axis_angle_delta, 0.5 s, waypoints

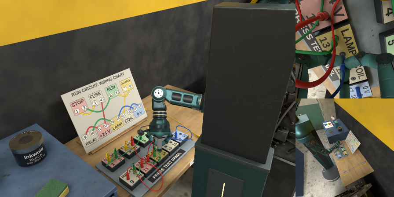R -78 314 66, 2 4 -100, 86 51 4, 8, tips 0 -13 136, 8 5 133, -12 7 136. Base. Camera -763 -89 757, 73 48 -48, 53 -85 -4

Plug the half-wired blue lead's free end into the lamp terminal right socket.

position: 0.0 0.0 -0.8; gripper: 0.0; thumb: 0.0 0.6 -0.4; index: -0.5 -0.3 -0.3; middle: 0.7 -0.7 -0.6
